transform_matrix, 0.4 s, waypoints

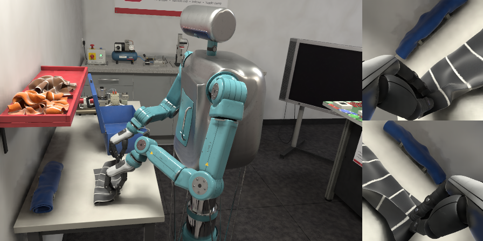R 385 -120 70, 7 1 -100, 99 8 7, 0, tips 15 36 125, 24 48 125, 5 50 126. L 397 103 48, 4 0 -100, -100 -3 -4, 0, tips 16 -41 123, 20 -55 124, 4 -53 123. Base. Camera 405 1156 768, -21 -90 -37, -98 20 6
right matrix: -0.083 0.994 0.071 0.385 0.997 0.083 0.011 -0.120 0.005 0.072 -0.997 0.070; gripper: 0.000; thumb: 0.015 0.036 0.125; index: 0.024 0.048 0.125; middle: 0.005 0.050 0.126
left matrix: 0.030 -0.999 0.043 0.397 -1.000 -0.030 -0.001 0.103 0.003 -0.043 -0.999 0.048; gripper: 0.000; thumb: 0.016 -0.041 0.123; index: 0.020 -0.055 0.124; middle: 0.004 -0.053 0.123
base: 0.000 0.000 0.000

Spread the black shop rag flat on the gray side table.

right thumb: 0.018 0.060 0.116; index: 0.019 0.034 0.119; middle: 0.005 0.042 0.122
left matrix: 0.014 -0.998 0.059 0.400 -1.000 -0.014 0.000 0.104 0.001 -0.059 -0.998 0.067; thumb: 0.017 -0.054 0.117; index: 0.020 -0.044 0.120; middle: 0.004 -0.051 0.122
